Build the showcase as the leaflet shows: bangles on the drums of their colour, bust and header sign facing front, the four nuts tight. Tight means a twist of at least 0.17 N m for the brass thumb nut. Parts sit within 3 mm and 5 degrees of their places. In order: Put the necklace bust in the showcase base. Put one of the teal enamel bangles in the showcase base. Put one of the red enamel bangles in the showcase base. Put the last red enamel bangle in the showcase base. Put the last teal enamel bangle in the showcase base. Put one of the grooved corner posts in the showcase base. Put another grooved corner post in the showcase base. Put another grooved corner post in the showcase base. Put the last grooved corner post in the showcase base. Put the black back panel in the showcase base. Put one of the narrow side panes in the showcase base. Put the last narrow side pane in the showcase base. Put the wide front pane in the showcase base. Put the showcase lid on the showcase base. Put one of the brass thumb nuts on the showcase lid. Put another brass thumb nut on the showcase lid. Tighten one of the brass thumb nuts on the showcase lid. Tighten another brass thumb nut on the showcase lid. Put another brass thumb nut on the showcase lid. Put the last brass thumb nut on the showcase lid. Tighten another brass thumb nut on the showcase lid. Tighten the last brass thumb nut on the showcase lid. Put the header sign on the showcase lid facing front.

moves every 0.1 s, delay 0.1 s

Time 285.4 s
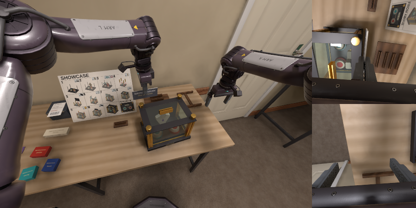C546 R587624365500600500402500481110e589534291 L489597360499600501474499596002e443516299 E503546

L516498488e510501500
L512500489499499499500e509501500
L519501483e512498497
L528502477500499500500e515498497
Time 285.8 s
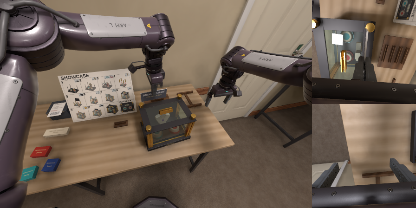C546 R587624365500600500402500481110e589534291 L498595355500600500473499596002e448515298 E503546

R500499497 L530503475500499500500e516501499
L526504478
L515505485500499500500
L506505493
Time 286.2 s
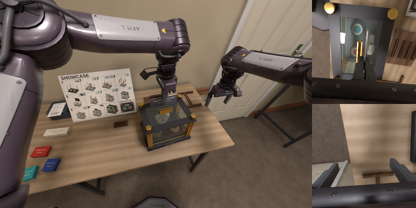C546 R587624365500600500402500481110e589534291 L510597345499600500472500596002e452514297 E503546

L501505497
L499504498
hold
hold
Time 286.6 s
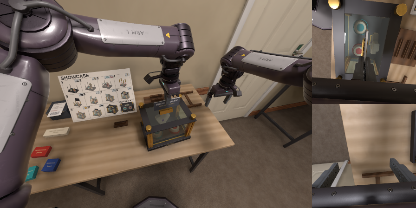C546 R587624365500600500402500481110e589534291 L513599343499600500471500596002e453515297 E503546

hold
hold
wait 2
L498499499
L497499499
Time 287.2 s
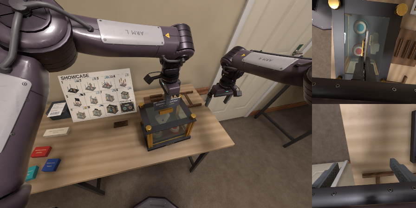C546 R587624365500600500402500481110e589534291 L513599343499600500471500596002e453515297 E503546

hold
L498500498
hold
hold
L499505498
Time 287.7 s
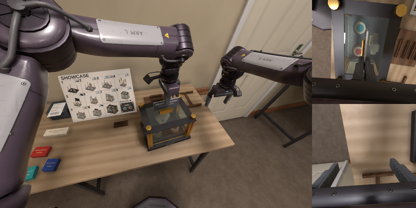C546 R587624365500600500402500481110e589534291 L512599344499600500471500596002e453515297 E503546

L498510498
L498511498
L498510499
L499508499
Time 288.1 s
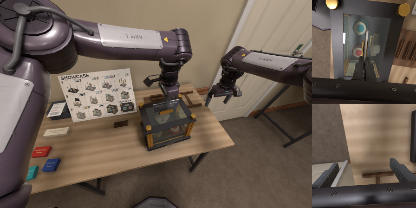C546 R587624365500600500402500481110e589534291 L512603343499600500471500596002e452517298 E503546

L499507498
L499504498
hold
hold
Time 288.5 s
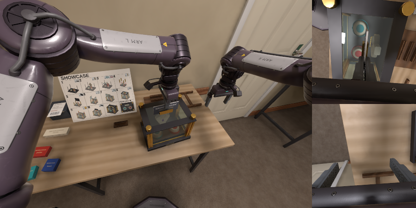C546 R587624365500600500402500481110e589534291 L512606343500600500471500596002e452518299 E503546

hold
L499500499500500500514
hold
hold
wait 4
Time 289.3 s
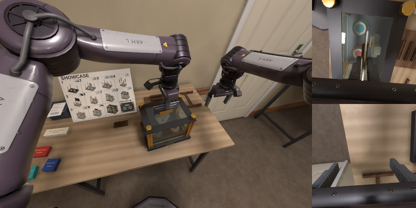C546 R587624365500600500402500481110e589534291 L512606343500600500471500596016e452518299 E503546

hold
L498497498
L497487498
L495476499
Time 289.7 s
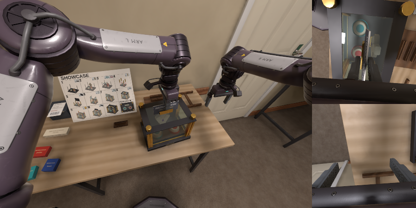C546 R587624365500600500402500481110e589534291 L512605343499600500471500596016e452518299 E503546

L486467500
L476463500500500500540e488478487
L470473500500500500540e484481488
L469486500500500500540e483490493
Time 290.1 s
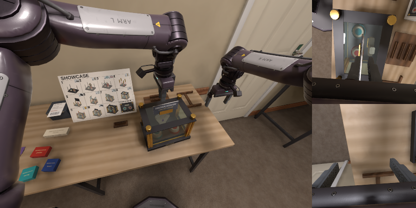C546 R587625365500600500402500481110e589535291 L505591344500600501471499596016e448511295 E503546

L477495500499500500540
L484499500499500500540
L482501500500500500540
L474502501501500500540
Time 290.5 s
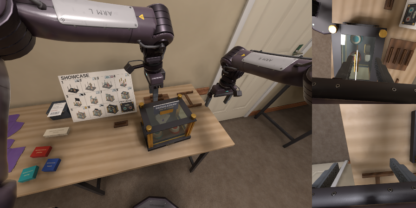C546 R587624365500600500402500481110e589534291 L496589345500600500471500596053e441508293 E503546

L461506501500500500540
L449511502500500500540
L442516502500500500530e464505495
L441519502e466506493
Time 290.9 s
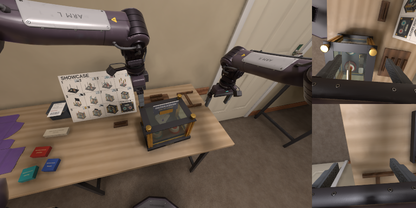C546 R587624365500600500402500481110e589534291 L478593346500600500471500596102e428508292 E503546

L443521503e468509494
L444522503e470512495
L446522502e471517496
L450521501e473520497
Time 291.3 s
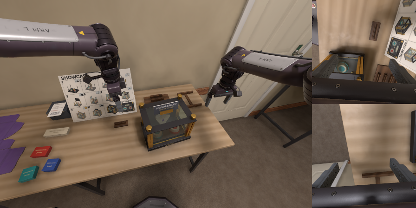C546 R587624365500600500402500481110e589534291 L453603348500600500471500596110e412512288 E503546

L460517501
L472511501
L483507500
L491503499
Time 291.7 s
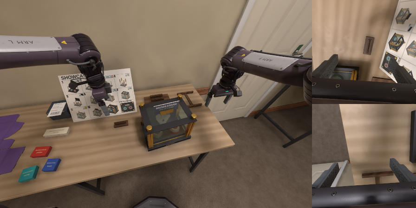C546 R587624365500600500402500481110e590534291 L437610349500600500471500596110e403518285 E503546

L496501499e499506504
Le501505504
hold
hold
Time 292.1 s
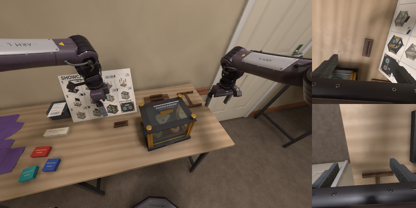C546 R587624365500600500402500481110e590534291 L435610349500600500471500596110e400520285 E503546

hold
hold
L501499499
L502499498
L502499498
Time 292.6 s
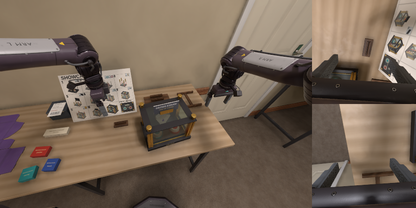C546 R587624365500600500402500481110e590534291 L436610349500600500471500596110e401519285 E503546

hold
hold
hold
hold
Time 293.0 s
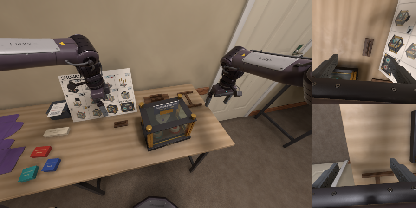C546 R587624365500600500402500481110e590534291 L436610349500600500471500596110e401519285 E503546

hold
hold
hold
hold
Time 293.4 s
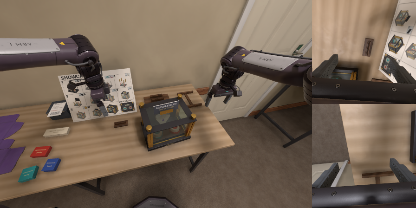C546 R587624365500600500402500481110e590534291 L436610349500600500471500596110e401519285 E503546

done
